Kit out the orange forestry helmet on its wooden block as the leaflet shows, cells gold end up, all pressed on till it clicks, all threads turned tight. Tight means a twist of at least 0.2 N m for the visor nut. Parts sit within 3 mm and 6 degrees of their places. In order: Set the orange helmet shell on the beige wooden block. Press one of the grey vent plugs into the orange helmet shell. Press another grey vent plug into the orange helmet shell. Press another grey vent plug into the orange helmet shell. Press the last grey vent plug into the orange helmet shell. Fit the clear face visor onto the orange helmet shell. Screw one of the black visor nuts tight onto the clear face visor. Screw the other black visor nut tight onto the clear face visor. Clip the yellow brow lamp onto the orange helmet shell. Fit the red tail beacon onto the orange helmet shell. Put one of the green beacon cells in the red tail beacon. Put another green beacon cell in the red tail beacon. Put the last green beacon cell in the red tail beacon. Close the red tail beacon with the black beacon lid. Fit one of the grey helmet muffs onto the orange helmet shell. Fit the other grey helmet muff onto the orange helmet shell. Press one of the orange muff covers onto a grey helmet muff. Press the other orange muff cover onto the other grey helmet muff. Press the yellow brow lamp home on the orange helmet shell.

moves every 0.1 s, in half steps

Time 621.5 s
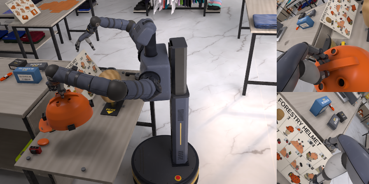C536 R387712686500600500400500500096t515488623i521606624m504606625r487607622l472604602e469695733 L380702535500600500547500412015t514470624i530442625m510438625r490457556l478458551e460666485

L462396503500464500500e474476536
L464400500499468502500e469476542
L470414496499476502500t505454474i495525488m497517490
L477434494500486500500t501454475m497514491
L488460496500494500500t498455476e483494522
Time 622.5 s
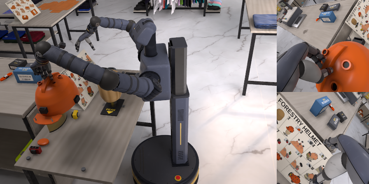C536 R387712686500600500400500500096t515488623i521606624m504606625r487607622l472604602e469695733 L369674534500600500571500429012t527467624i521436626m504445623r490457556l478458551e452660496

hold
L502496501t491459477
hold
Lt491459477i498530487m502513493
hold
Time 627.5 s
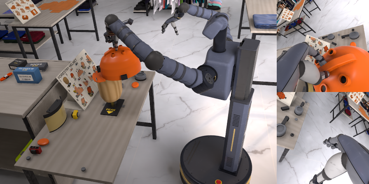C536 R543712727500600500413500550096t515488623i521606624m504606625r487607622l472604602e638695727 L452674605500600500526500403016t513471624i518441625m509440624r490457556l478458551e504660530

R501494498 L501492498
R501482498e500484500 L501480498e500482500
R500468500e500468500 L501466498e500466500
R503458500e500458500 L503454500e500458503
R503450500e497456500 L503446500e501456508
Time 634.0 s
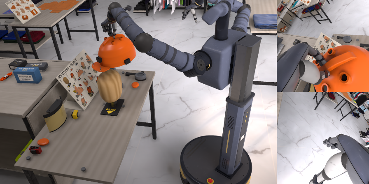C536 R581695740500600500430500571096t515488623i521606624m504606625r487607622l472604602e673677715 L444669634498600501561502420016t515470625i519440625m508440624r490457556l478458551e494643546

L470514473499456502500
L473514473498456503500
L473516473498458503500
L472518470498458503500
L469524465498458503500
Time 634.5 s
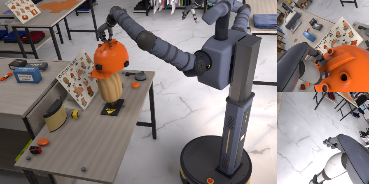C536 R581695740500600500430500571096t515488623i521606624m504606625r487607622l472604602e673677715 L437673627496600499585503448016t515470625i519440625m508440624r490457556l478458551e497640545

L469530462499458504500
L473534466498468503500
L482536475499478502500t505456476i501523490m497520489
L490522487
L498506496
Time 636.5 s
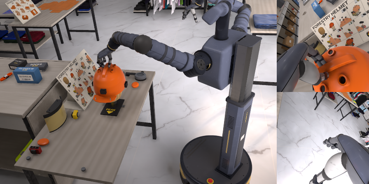C536 R582695740500600500430500571096t515488623i521606624m504606625r487607622l472604602e673677715 L430711620498600498599502485019t511472625i517439625m504438625r490457556l478458551e492646546

Lt500503499i498496500m500496500
Lt502508500i502491500m501492500r500502503l501502502
L502500501t503506500i504493500r500501503l500501503
Lt503503501i506495500m502496501r500502506l501502506
Lt502499500l500501505
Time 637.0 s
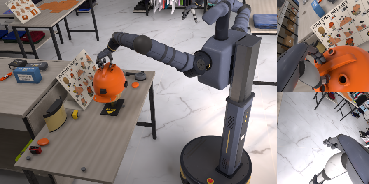C536 R582695740500600500430500571096t515488623i521606624m504606625r487607622l472604602e673677715 L430712620498600498599502485036t513480624i520429625m505429625r490458560l478460554e492646547

L500496500i503499500l500500503
L500484500t501499500i502500500r500500502l500500502
L500468500r500500502
L502462501r500500502
L502464501r500500502l500500501
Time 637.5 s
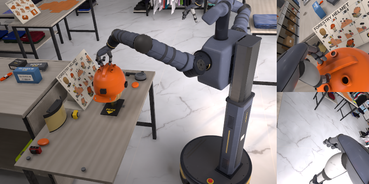C536 R582695740500600500430500571096t515488623i521606624m504606625r487607622l472604602e673677715 L430706620498600498599502485035t515478624i523429625m506429626r490459564l479461559e493644546

L500478500
hold
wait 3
L500500500
hold
hold
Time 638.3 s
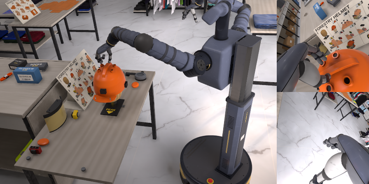C536 R582695740500600500430500571096t515488623i521606624m504606625r487607622l472604602e673677715 L430704620498600498599502485034t515478624i523429625m506429626r490459566l478461559e494644546

L518484499500510500500
L541468500500524500500
L565460498501542498500
L581464498501556498500
L588476501501562498500
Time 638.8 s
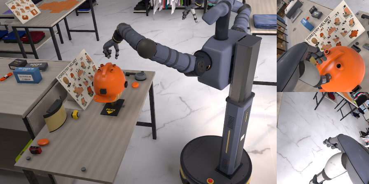C536 R582694740500600500430500571096t515488623i521606624m504606625r487607622l472604602e673677715 L445696620498600499588502452034t515478624i523429625m506429626r490459566l478461559e496646535

L590488506500560497500
L578500508498546499500
L561506507498532499500
L536506503500516497500
hold
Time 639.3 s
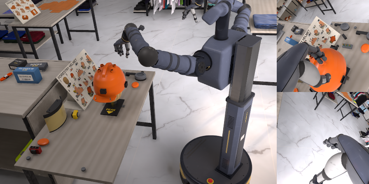C536 R582695740500600500430500571096t515488623i521606624m504606625r487607622l472604602e673677715 L461696621498600499568501427034t515478624i523429625m506429626r490459566l478461559e497652525

hold
hold
hold
hold
B500500503
B500500512
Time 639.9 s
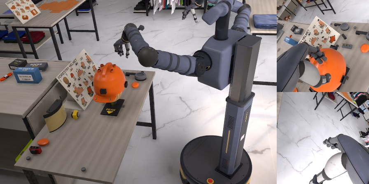C536 R581695740500600500430500571096t515488623i521606624m504606625r487607622l472604602e673677716 L461696621499600499569500427034t515478624i523429625m506429626r490459566l478461559e497652525

B500500524
R497500498 B500500537
L498500496 B500500548
R497498498 L498500496 B500500558
B500500565
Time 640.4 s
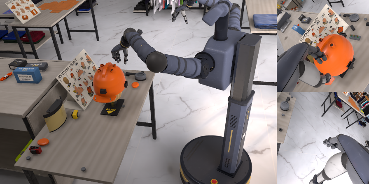C536 R563695735500600500421500562096t515488623i521606624m504606625r487607622l472604602e653677723 L458696602499600499577500436034t515478624i523429625m506429626r490459566l478461559e508652509

R498500499 L500500497 B500500571
R498500499 B500500575
B500500576
L501500498 B500500575
B500500572
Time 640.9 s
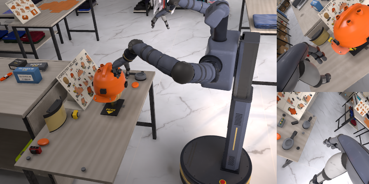C536 R524695717500600500407500538096t515488623i521606624m504606625r487607622l472604602e614677730 L460696559499600499592500460034t515478624i523429625m506429626r490459566l478461559e535652483

B500500568
B500500561
B500500552
R502500501 L500500503 B500500541
R503500502 B500500529
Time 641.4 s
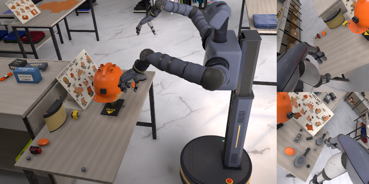C536 R496694692500600500401500514096t515488623i521606624m504606625r487607622l472604602e584677728 L472696524500600499599500483034t515478624i523429625m506429626r490459566l478461559e560652469

L499498504 B500500516
R503500505 L499498504 B501500505
B507500500
B517500499
B528500500
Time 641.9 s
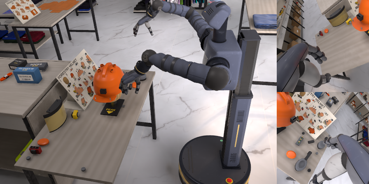C536 R492694689500600500401500511096t515488623i521606624m504606625r487607622l472604602e577678727 L472695521499600499599501486034t515478624i523429625m506429626r490459566l478461559e560652469

B537500500
R490504500 B546500500
B553500500
B559500500
B563500500
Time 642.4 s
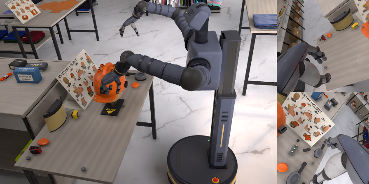C536 R465694692500600500401500511096t515488623i521606624m504606625r487607622l472604602e552678730 L446696524499600499599500486034t515478624i523429625m506429626r490459566l478461559e534652472

B566500501
B568500501
B568500501
B566500500
B563500500
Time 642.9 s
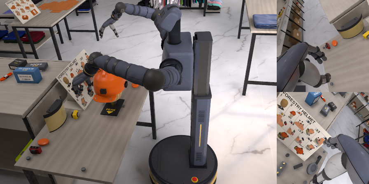C536 R428695696500600500401500511096t515488623i521606624m504606625r487607622l472604602e515678734 L409696527500600499599500486034t515478624i523429625m506429626r490459566l478461559e498652476

B558500500
B552500500
B545500500
B536500501
B526500501
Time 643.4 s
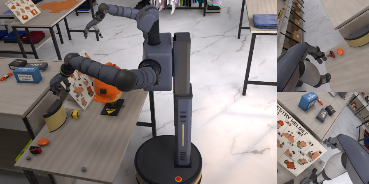C536 R401695699500600500401500511096t515488623i521606624m504606625r487607622l472604602e488677737 L382696530500600499599500486034t515478624i523429625m506429626r490459566l478461559e471652479

B517500500
B507500501
B501500509
B499500524
R502498497 B500500541
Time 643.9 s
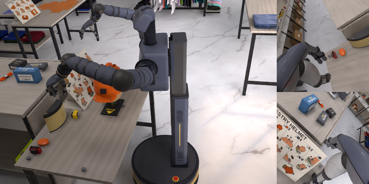C536 R395695696500600500400500508096t515488623i521606624m504606625r487607622l472604602e480678737 L381696527500600498599500490034t515478624i523429625m506429626r490459566l478461559e471652478

R497500495 L499502494 B500500555
B500500564
R498500496 B500500568
B500500566
B499500560
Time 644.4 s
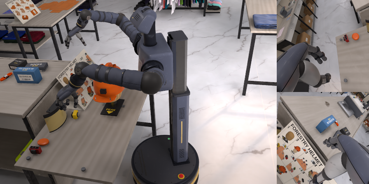C536 R377695668500600500401500487096t515488623i521606624m504606625r487607622l472604602e449677725 L399696500500600499599500511034t515478624i523429625m506429626r490459566l478461559e501652471

B500500549
R500500503 B500500535
B500500518
R501500506 L498500503
hold
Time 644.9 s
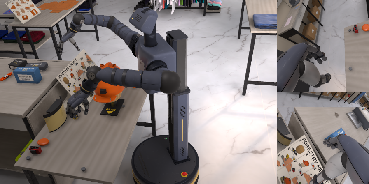C536 R369695648500600500404500474096t515488623i521606624m504606625r487607622l472604602e435677717 L414696485500600499597500524034t515478624i523429625m506429626r490459566l478461559e516652470

L498498503
hold
hold
hold
hold
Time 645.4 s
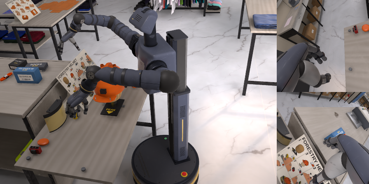C536 R369695649500600500404500474096t515488623i521606624m504606625r487607622l472604602e436678717 L414696486500600499597500524034t515478624i523429625m506429626r490459566l478461559e515652470

hold
R500506500 L500504500
R500518500e500518500 L500518500e500518500
R500534500e500536500 L500536500e500536500
R500546500e500546500 L500548500e500546500
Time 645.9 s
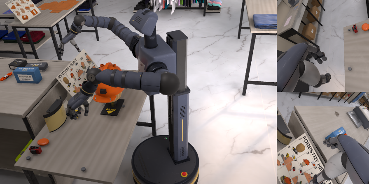C536 R369698650500600500403500474096t515488623i521606624m504606625r487607622l472604602e436682717 L414699486500600499597500524034t515478624i523429625m506429626r490459566l478461559e515656470

R500552500e502546501 L500552500e501546498
R500550500e502544501 L500548500e501544498
R500542500e500542500 L500542500e500542500
R500534500e498540499 L500534500e499540502
R500520500e497530498 L500522500e500532503
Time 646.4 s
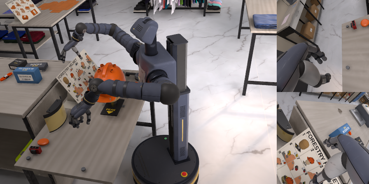C536 R369711650500600500403500474096t515488623i521606624m504606625r487607622l472604602e436693717 L414712486500600499597500524034t515478624i523429625m506429626r490459566l478461559e515668470

hold
hold
hold
hold
hold
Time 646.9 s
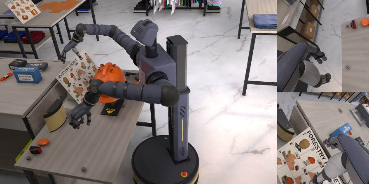C536 R369712649500600500403500474096t515488623i521606624m504606625r487607622l472604602e436695717 L414713486500600499597500524034t515478624i523429625m506429626r490459566l478461559e515669470

R500502500
Ri501500500r500494501l500499500
Ri502500500m501500500r500467498l502482507
Rm502500500r502438474l505451500
Ri502500500m502500500r502445453l507438474
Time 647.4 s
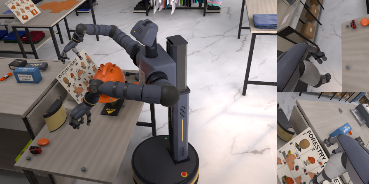C536 R369712649500600500403500474096t515488623i523605624m505606625r487555608l474568608e436695717 L414713486500600499597500524034t515478624i523429625m506429626r490459566l478461559e515669470

Rr503470452l505457455
Rl503485459
Rl500500480
hold
R496500512t500507501i500490501m500492500r500501496l500500498
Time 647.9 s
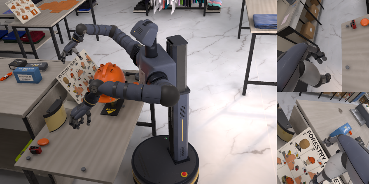C536 R369712650500600500403500474096t515488623i524605624m506606625r490539570l478539561e436695717 L414713486500600499597500524034t515478624i523429625m506429626r490459566l478461559e515669470

R485500534500498500500t500512501i500485501m500488500
R472498564t500512501i500487500m500488500
R460498596496496499500t500513500i500489500m500488500
R453504616494494498500t500513500i500488500m500488500
R455510623494494498500t500513500i500488500m500488500
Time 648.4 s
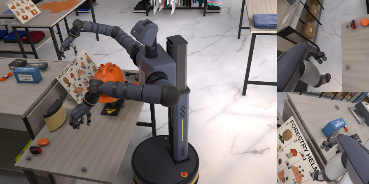C536 R360712673502600497405501470060t515508624i524582625m506586625r490540566l478539560e441699721 L414713486500600499597500524034t515478624i523429625m506429626r490459566l478461559e515669470

R460514624493492499500t500512500i500489500m500488500
R464520625493492499500t500510500i500495500m500489500
R471528626494492498500t500503500i500496500m500495500
R478536623496492499500t500502500m500497500e512504504
R488548618496492502500t500501500i500498500m500498500
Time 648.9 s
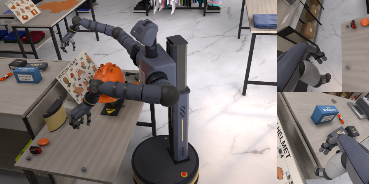C536 R352720706503599491407500463040t515518624i524573625m506574625r490540566l478539560e444703723 L414713486500600499597500524034t515478624i523429625m506429626r490459566l478461559e515669470

R501560614498490503500t501512498i499494499m500493498r500500498l501500498
R516574605502490504500t500502500i500499500m500499500r501500500l501500500
R526582595505492504500i500501500
R534588586506492505500m500503501r500500501l500500501
R540594578506492505500i500502500
